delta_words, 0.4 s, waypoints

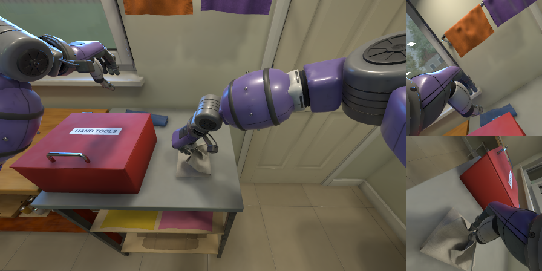R -48 415 380, 19 91 36, -98 18 5, 0, tips 16 40 125, 23 52 126, 4 50 126, -13 47 121. L -255 169 428, 0 86 50, -1 50 -86, 35, tips 15 -22 125, 21 -71 126, 4 -72 125, -13 -72 122. Base. Head 0 42. Camera 1343, 0 67 74, 100 0 0

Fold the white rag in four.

R left 24 down 23 near 2 tipnear 1 ccw 2 tipright 10t502522491i497486495m501493497r500500500 L right 0 tipaway 0t500500500i500500500m500500501r500501500 B500500500
